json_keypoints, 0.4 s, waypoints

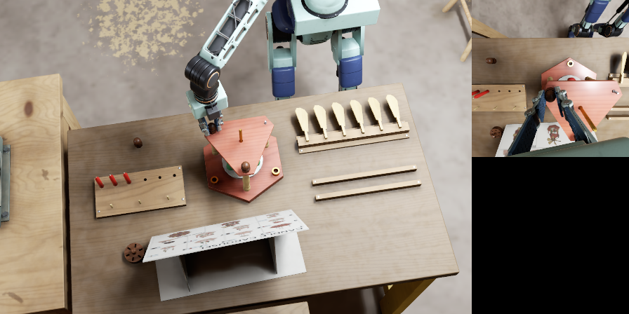R 439 -416 187, 0 0 -100, -25 97 0, 23. Base. Camera 1282 -407 1747, -43 3 -90, 15 99 -4
{"arm": {"points": [438.6, -415.9, 307.2, 444.4, -436.4, 187.2, 433.6, -394.8, 187.2]}, "base": [0.0, 0.0, 0.000]}

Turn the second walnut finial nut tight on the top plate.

{"arm": {"points": [436.5, -416.2, 305.2, 434.7, -426.0, 185.2, 439.5, -406.2, 185.2]}, "base": [0.0, -0.1, 0.000]}
